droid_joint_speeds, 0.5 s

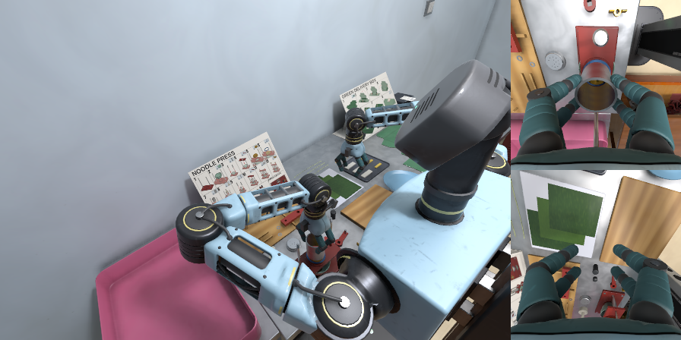R joints 104 68 -106 111 -87 85 30, 442 -299 176, 0 0 -100, -98 -22 0, 46, tips 18 -31 131, 19 31 131, -19 31 131, -19 -31 131. L joints 106 29 -105 131 -84 76 -81, 301 51 169, 0 1 -100, -100 0 0, 37, tips 20 26 130, 19 -27 131, -19 -28 131, -19 29 131. Torso joints 692. Base. Camera -33 374 832, 71 -36 -61, -56 -81 -17

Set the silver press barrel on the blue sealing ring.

[0.00, 0.00, 0.00, 0.00, 0.00, 0.00, 0.00, 0.58, 0.000, 0.000, 0.000, 0.000, 0.000, 0.000, 0.000, 0.000, 0.000, 0.000, 0.000, 0.000, -0.01, 0.01, -0.01, 0.00, -0.01, 0.00, 0.00, 0.80, 0.000, 0.000, 0.000, 0.002, 0.000, 0.000, 0.002, 0.000, 0.002, 0.002, 0.000, 0.000, 0.000, 0.000, 0.000, 0.000]
